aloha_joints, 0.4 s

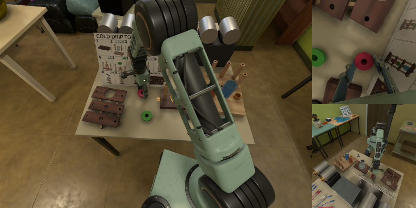R joints -48 51 -5 90 7 40 80, 417 386 24, -1 0 -100, 64 77 0, 58. Torso joints 315. Base. Camera -16 156 696, 49 16 -86, 32 -95 0
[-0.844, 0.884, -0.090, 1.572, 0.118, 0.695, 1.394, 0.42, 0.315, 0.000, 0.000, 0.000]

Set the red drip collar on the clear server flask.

[-0.843, 0.774, -0.112, 1.614, 0.113, 0.764, 1.405, 0.35, 0.315, 0.000, 0.000, 0.000]
